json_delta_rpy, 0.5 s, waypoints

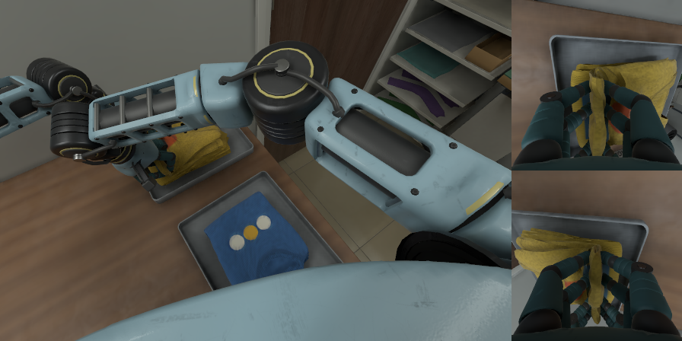R 451 134 66, 26 -22 -94, -34 89 -30, 4, tips 19 -12 129, 19 9 128, -19 9 129, -19 -11 130. L 554 171 65, 19 -24 -95, 33 -90 29, 4, tips 19 10 129, 19 -10 129, -19 -10 129, -19 10 130. Base. Head -14 60. Camera 119 -15 541, 48 -12 -87, -25 -97 0

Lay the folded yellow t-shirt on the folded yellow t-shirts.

{"right": {"position": {"x": -1.6, "y": 2.8, "z": 1.5}, "rotation": {"roll": 1.2, "pitch": 0.9, "yaw": -0.1}, "grip": 0.29, "thumb": {"thumb_x": 0.0, "thumb_y": -14.2, "thumb_z": 2.2}, "index": {"index_x": 0.0, "index_y": 18.3, "index_z": 3.5}, "middle": {"middle_x": 0.0, "middle_y": 17.4, "middle_z": 2.6}, "ring": {"ring_x": 0.0, "ring_y": -15.8, "ring_z": 1.1}}, "left": {"position": {"x": -1.2, "y": 2.5, "z": 1.3}, "rotation": {"roll": 1.1, "pitch": 0.8, "yaw": -0.1}, "grip": 0.30, "thumb": {"thumb_x": -0.6, "thumb_y": 16.9, "thumb_z": 2.6}, "index": {"index_x": 0.0, "index_y": -16.5, "index_z": 2.3}, "middle": {"middle_x": 0.0, "middle_y": -17.3, "middle_z": 2.4}, "ring": {"ring_x": 0.0, "ring_y": 16.3, "ring_z": 1.8}}, "base": {"forward": -0.1, "left": 0.1, "turn_left": 0.0}, "head": {"pan": -0.2, "tilt": -0.1}}
